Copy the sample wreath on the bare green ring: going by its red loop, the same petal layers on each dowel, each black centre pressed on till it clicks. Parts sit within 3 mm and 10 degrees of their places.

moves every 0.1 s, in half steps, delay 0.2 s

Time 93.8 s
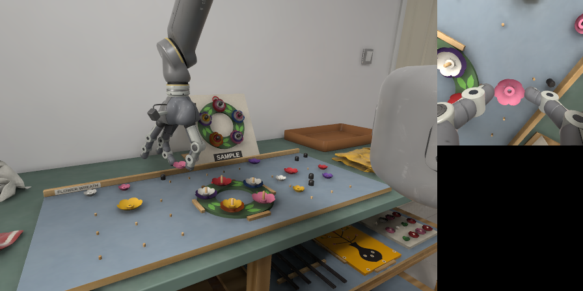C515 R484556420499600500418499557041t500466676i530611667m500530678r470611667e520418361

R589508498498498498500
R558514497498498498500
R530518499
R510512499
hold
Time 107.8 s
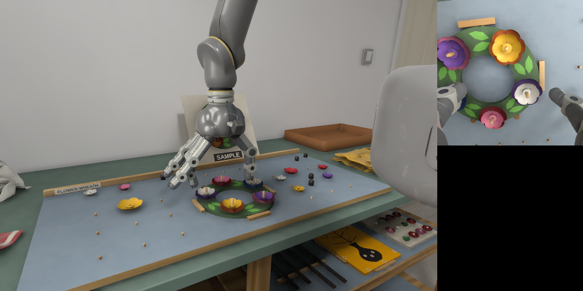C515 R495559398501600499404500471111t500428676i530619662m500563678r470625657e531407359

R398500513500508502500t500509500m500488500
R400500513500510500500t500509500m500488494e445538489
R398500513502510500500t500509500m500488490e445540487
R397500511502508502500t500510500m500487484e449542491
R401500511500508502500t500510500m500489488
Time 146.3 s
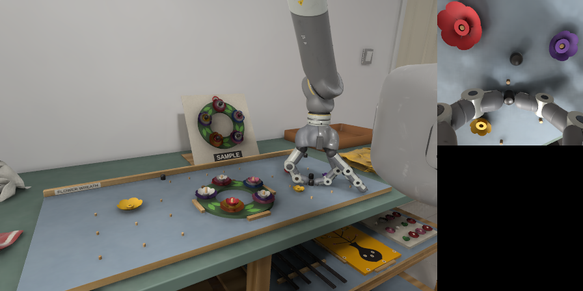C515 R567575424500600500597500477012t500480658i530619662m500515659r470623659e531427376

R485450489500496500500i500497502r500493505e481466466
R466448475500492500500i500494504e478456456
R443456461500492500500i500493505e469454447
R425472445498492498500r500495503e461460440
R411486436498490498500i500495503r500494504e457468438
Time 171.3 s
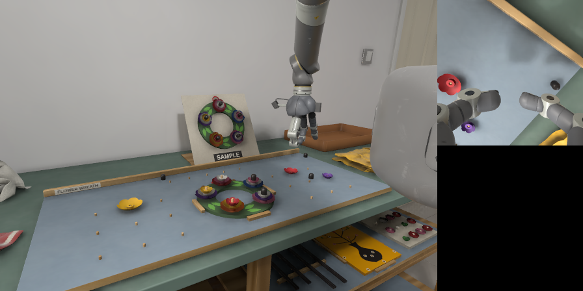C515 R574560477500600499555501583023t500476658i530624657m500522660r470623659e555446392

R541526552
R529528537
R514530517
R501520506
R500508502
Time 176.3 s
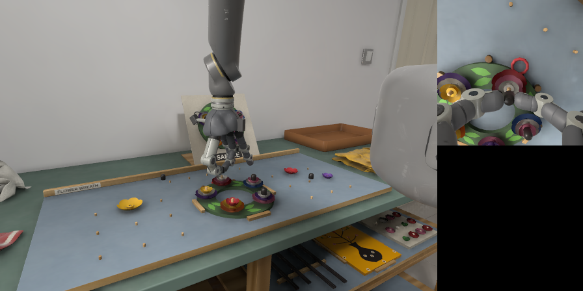C515 R502564420500600500556500583011t500480658i530606670m500515660r470611668e511421356

R500504500
R500508500
R500508500
R500506500
R500506500
R500506500
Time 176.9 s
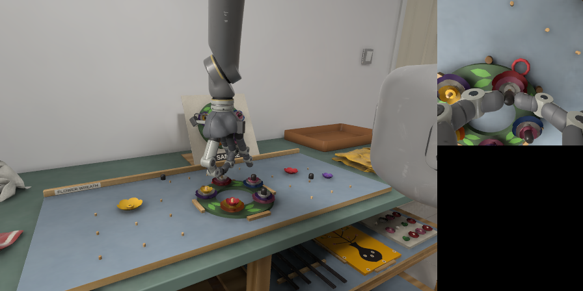C515 R502566420500600500555500583011t500480658i530606670m500515660r470611668e511422357

R502506500
R502504500
R500502500
hold
hold
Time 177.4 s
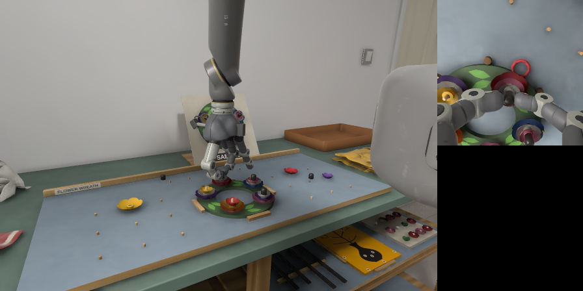C515 R502567420500600500555500583011t500480658i530606670m500515660r470611668e511422357

R500500500t500501499m500498499r500501499
Rt500501500m500499500r500501500
Rt500498500m500502500
Rt500497500m500503500r500501499
Rt500495500m500504500
Rt500495500i500505497m500506500r500503498
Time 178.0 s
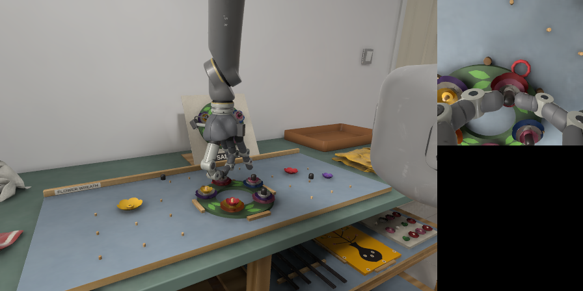C515 R502567420500600500555500583013t500479658i530606670m500516661r470611668e511423357

Rt500498500i500511493r500508494
Ri500513491r500510492
Ri500512491r500509492
Ri500508493r500506494
R500496500i500505496r500504496
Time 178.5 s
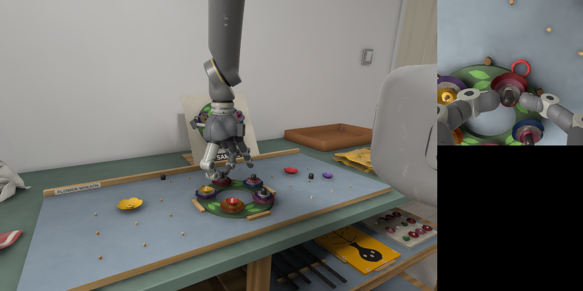C515 R502567420500600500556500583023t500475658i530617663m500522661r470619662e511423357

R500488500i500503498
R502482502
R507480509
R511484515r500501500
R514492519
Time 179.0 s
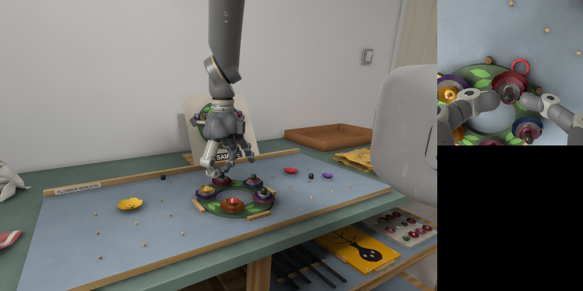C515 R502565420500600500556500583024t500475658i530625657m500522661r470624657e512420356

R512500517
R507506511
R502510504
R500512502
R500514500
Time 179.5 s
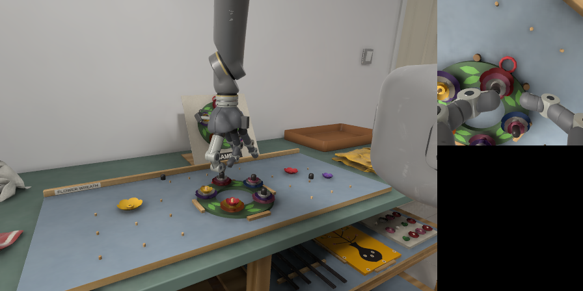C515 R505564424500600500556500583024t500476658i530624657m500522661r470625657e513422359

R502518500
R502520502t500499502
Rt500499503
Rt500498505
hold
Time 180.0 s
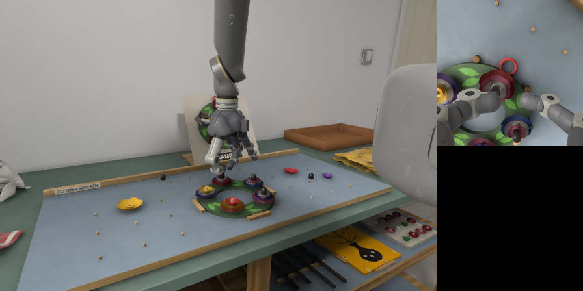C515 R505565424499600499555501583022t500477655i530624657m500522661r470625657e513423360

Rt500498506
R502508502t500498506
R502494502t500497507
R510484503502494498500
R522478504502486498500
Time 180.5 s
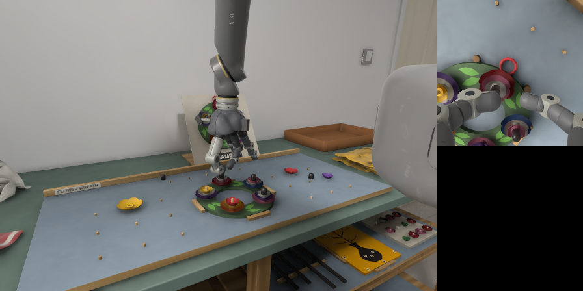C515 R505564424499600499555501583023t500476659i530624657m500522661r470625657e513422359

R545478508502480498500t500501499
R573484513500476500500t500502497e539478516
R597490517498472500500e554480527
R613496520500470500500t500501498
R621498521500468500500
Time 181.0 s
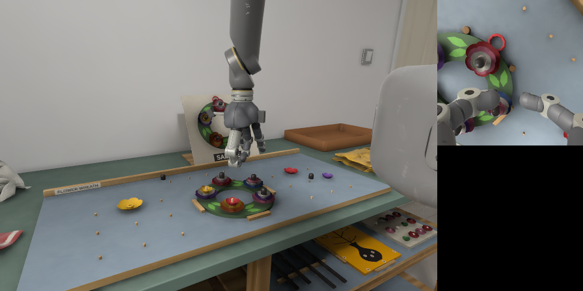C515 R524559428500600500534500594023t500476659i530624657m500522661r470625657e523416362

R623498521500466500500t500500499
R621502521500468500500
R623506521500470500500
R615514521500472500500
R597526517500474500500
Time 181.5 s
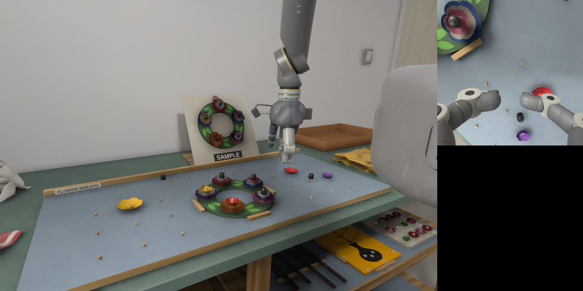C515 R555560433500600500506500600023t500476658i530624657m500522661r470625657e546413373

R567534510500480498500
R534532505500488498500
R512524501500492500500
hold
R500502500
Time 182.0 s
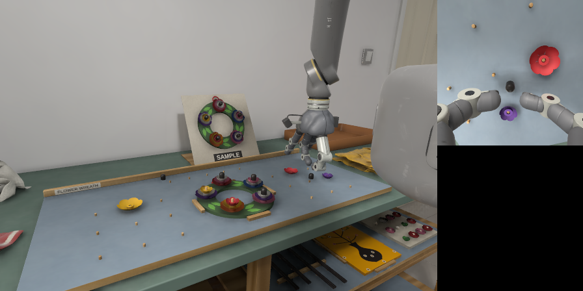C515 R571568436500600500488500599023t500476658i530624657m500522661r470625657e558419380

hold
hold
hold
R500516500
R500532502
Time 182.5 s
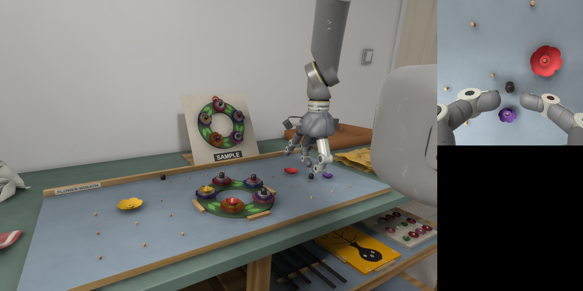C515 R571568436500600500488500599023t500476658i530624657m500522661r470625657e558419380

R500534502
R500528500
R500516498
hold
hold
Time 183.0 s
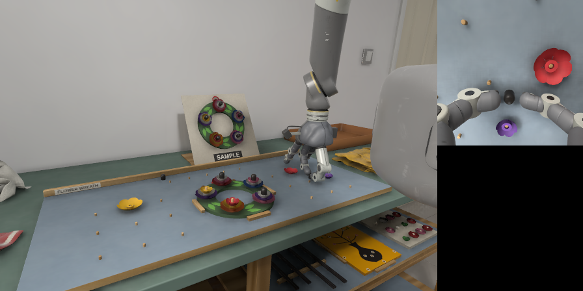C515 R571576436500600500488500599023t500476658i530624657m500522661r470625657e558424383

hold
Rt500505500m500494500
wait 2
Rt500504500m500494500
Rm500494500
Rt500499499m500498498
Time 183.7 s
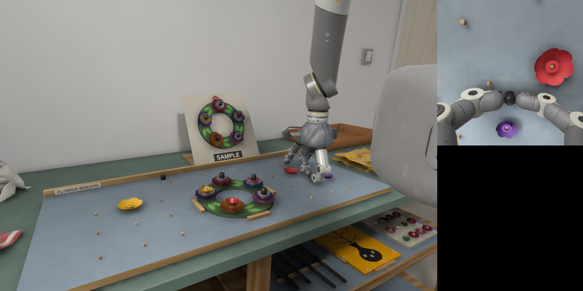C515 R571576436500600500489500599013t500480658i530624657m500517661r470625657e558424383

R500500500t500500498i500497503m500497497r500497503
Ri500494505r500494505
R500492500t500503499i500492506m500496499r500492507
R500476500i500494505m500496499r500493505
R492460495i500498502r500494505
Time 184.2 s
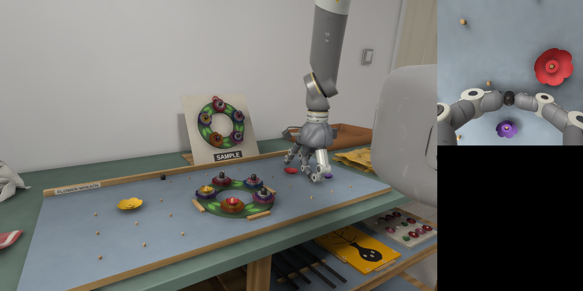C515 R571575436500600500489500599012t500480657i530617664m500515660r470620661e558424383

R475446490500496500500
R448446477500492500500r500495504
R419460464500488500500r500499501
R398476454498488498500
R386488449498488498500i500499501
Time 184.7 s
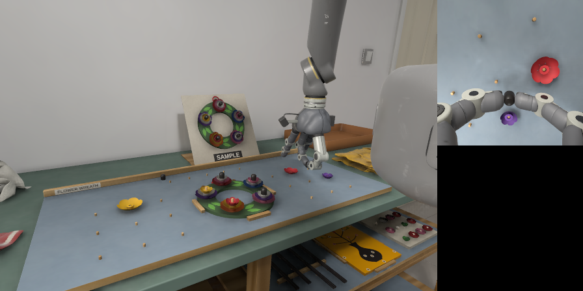C515 R563563433499600501484499599011t500481658i530615666m500515660r470613667e552413374

R382496447500486500500
R384500447500484500500
R384500447498484500500
R382500447498484500500e433498460
R384500449500486502500e436502458
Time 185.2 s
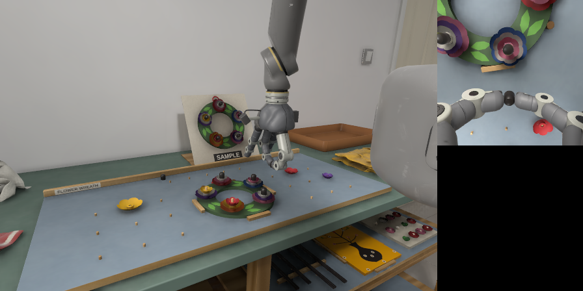C515 R531561418500600500471500596011t500481658i530613667m500515660r470613667e535409364

R384502447500488502500e440504458
R392504452500488500500e445508463
R406506457500488500500
R431512468498490502500
R461516482500494502500
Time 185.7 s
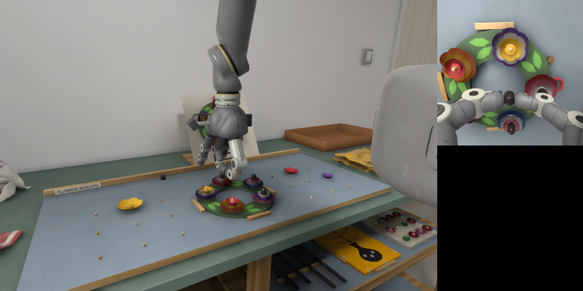C515 R499561404500600500459500591011t500481658i530613667m500515660r470613667e518410352

R484514495
hold
R498500500
hold
hold
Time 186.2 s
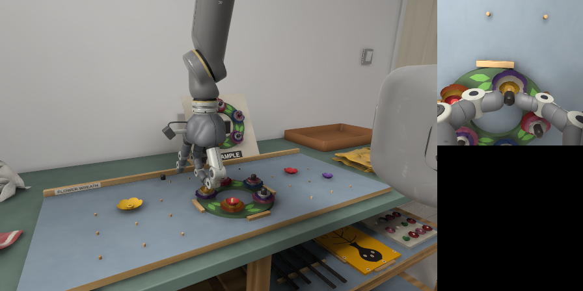C515 R491564400500600500456500590011t500481658i530613667m500515660r470613667e515412352

R502504500
R502508500
R500508500
R498506500
R500506500
R500506500
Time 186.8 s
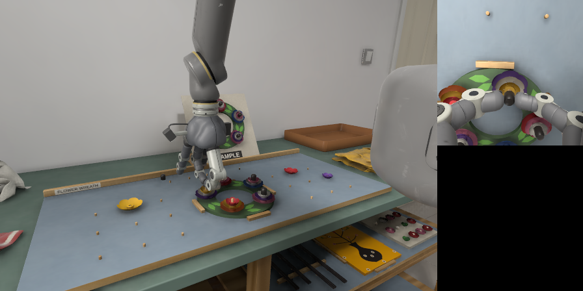C515 R491566400499600500456500590011t500481658i530613667m500515660r470613667e515413353

R500506500
R500506500
hold
hold
hold
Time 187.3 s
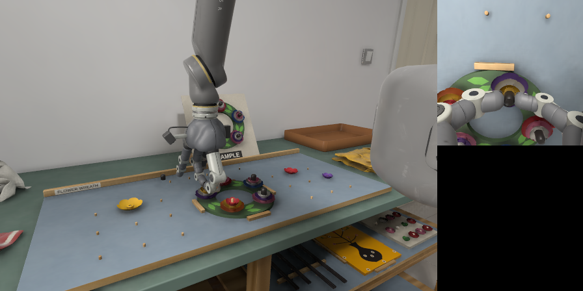C515 R491568400499600500456500590011t500481658i530613667m500515660r470613667e514414353

Rt500501499m500498499
Rt500500499m500499500r500501500
Rt500498500m500502500
Rt500497500m500503500
Rt500496500m500504499r500501500
Rt500495500i500503498m500506500r500503498
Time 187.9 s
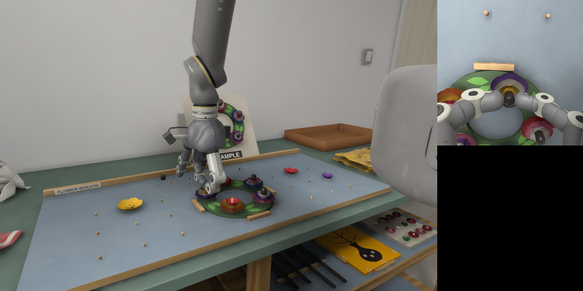C515 R491567400499600500456500590013t500479658i530613667m500516661r470613667e514414353

Rt500498500i500507494r500507495
Rm500503500r500506495
Ri500508493
Ri500506495r500506495
R500496500i500505496
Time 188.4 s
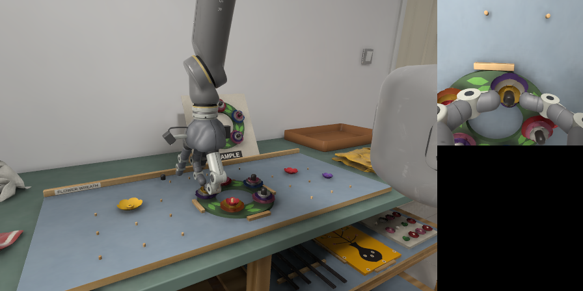C515 R491567400499600500456500590023t500476657i530619662m500522660r470619662e514414353

R500488500
R500482504r500502498
R497480510
R495484516
R490490521
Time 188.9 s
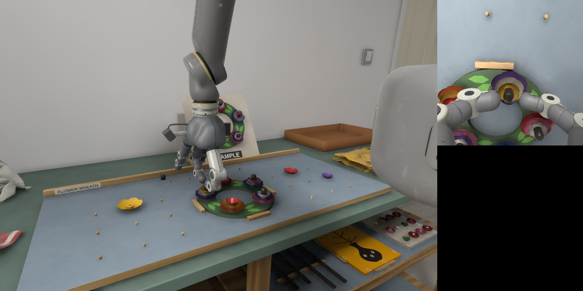C515 R491565401499600500456500590023t500476658i530625657m500522660r470624658e515413352

R492500519
R495506514500500498500
R497510506
R498512502
R500514500
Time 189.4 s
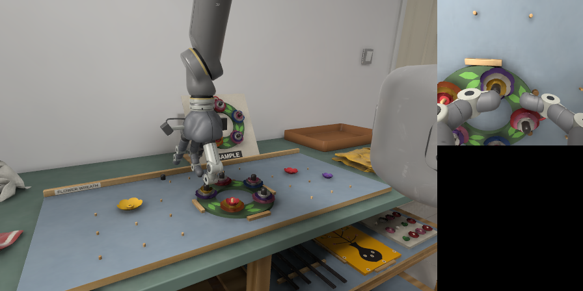C515 R489564406500600500456500590023t500476658i530625657m500522660r470625657e514415353

R500518500
R500520500t500499502
Rt500499503
Rt500498505
hold
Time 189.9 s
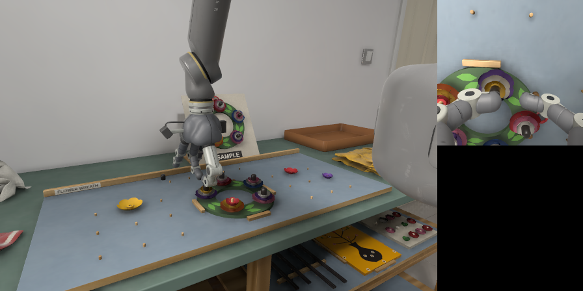C515 R489565405500600499456501590022t500477655i530625657m500522660r470625657e514416354

Rt500497506
R500512502t500497506
R500504502t500497507
R500496500502492502500t500497506
R500486500502480502500t500497505
R493480507502468500500
R480480516500458500500t500500499
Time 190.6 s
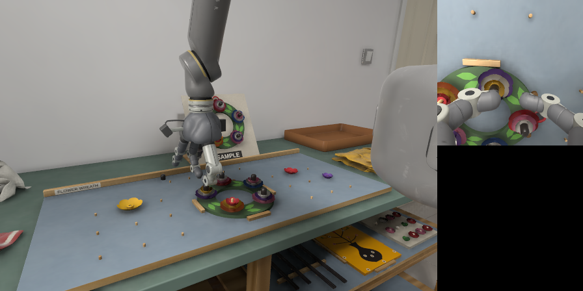C515 R489564406500600500451500587024t500475660i530625657m500522660r470625657e515414354

R469486527500450500500t500502497
R458492540500446500500t500502496
R449494550500444500500
R441496555500442500500
R437500556500440500500
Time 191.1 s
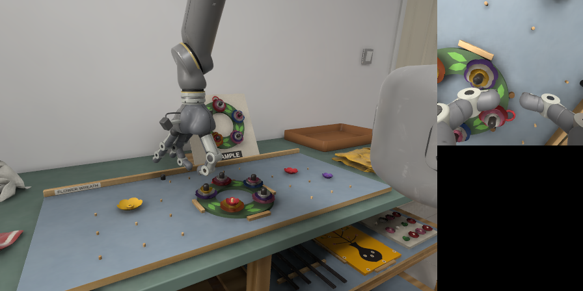C515 R481560413500600500418500557023t500476659i530625657m500522660r470625657e517418359

R438504559500440502500
R441508557502442502500
R445514551502446500500
R454522540502450500500
R467530529500456502500
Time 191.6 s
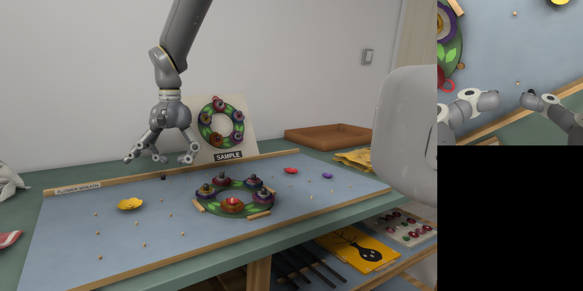C515 R462561430501600500400501497023t500476658i530625657m500522660r470625657e514435369

R482530518500464502500
R493524507502478502500
R498514502502488502500
hold
R500502500
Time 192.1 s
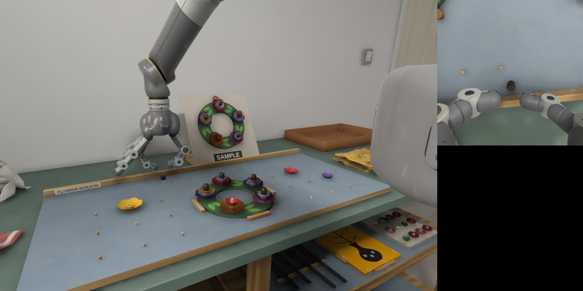C515 R458568435500600500405500469023t500476658i530625657m500522660r470625657e513446373

hold
hold
R498516498500502500500
R498530496500504500500
R500534498
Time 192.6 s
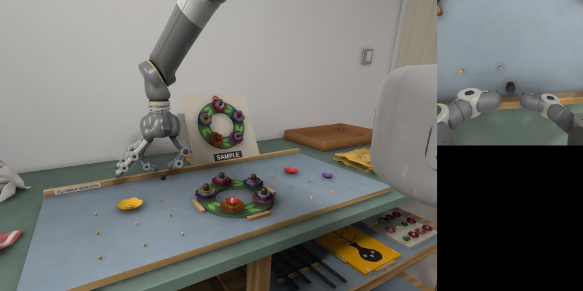C515 R457568435500600500405500468023t500476658i530625657m500522660r470625657e513447373

R500526500
R500516500
hold
hold
hold
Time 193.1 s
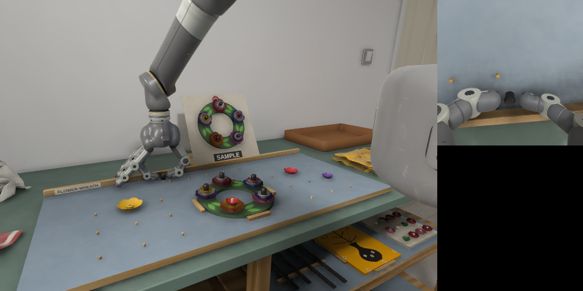C515 R457575434500600500405500470023t500476658i530625657m500522660r470625657e512451374

Rt500503500m500496500
Rt500504500m500495500
Rt500504500m500495500
Rt500504500m500495500
Rt500503500m500495500
Rt500504500m500495500
